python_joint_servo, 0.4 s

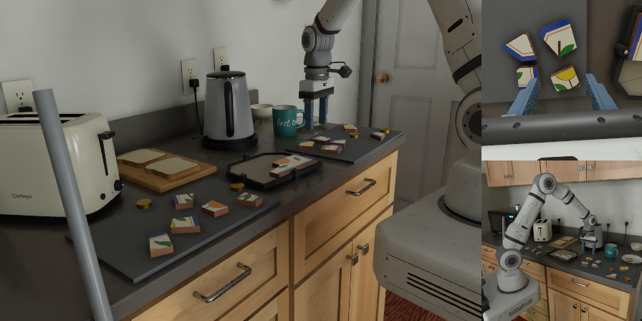R joints 14 28 104 0 48 -25, 566 -130 86, 0 0 -100, -19 98 0, 64. Torso joints 538. Base. Camera -167 722 351, 75 -59 -32, -63 -78 -4
arm.servo_j([0.253, 0.489, 1.813, 0.004, 0.838, -0.445])
arm.gripper.move(0.064)
torso.move(0.538)
base.move(0.000, 0.000, 0.000)

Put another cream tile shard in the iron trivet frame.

arm.servo_j([0.430, 0.627, 1.572, -0.001, 0.941, -0.793])
